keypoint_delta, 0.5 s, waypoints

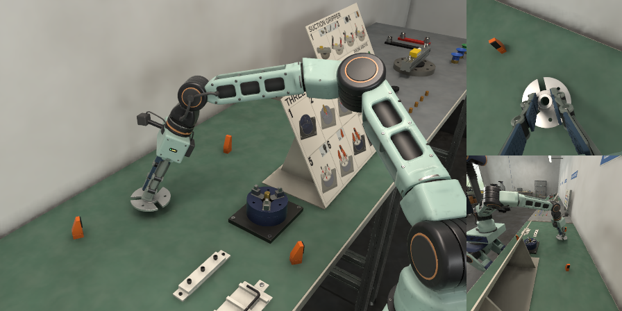R -207 664 883, -44 90 -6, -13 0 99, 27. Base. Camera 1573, 0 54 84, 100 0 0

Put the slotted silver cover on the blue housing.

R692442447494499587524500530 B500500500
